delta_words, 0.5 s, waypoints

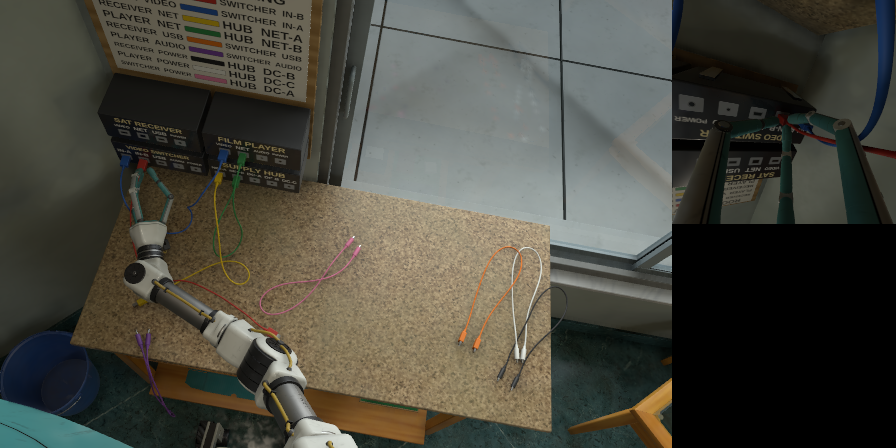R -376 1242 734, -20 -8 98, -96 -20 -21, 12, tips 0 -15 200, 15 4 198, -1 6 198. Base. Camera 1419, 8 89 44, 100 -8 0

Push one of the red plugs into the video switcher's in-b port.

R right 3 down 1 away 12 cw 1 close 2t500500500i487501499m488491503 B500500500
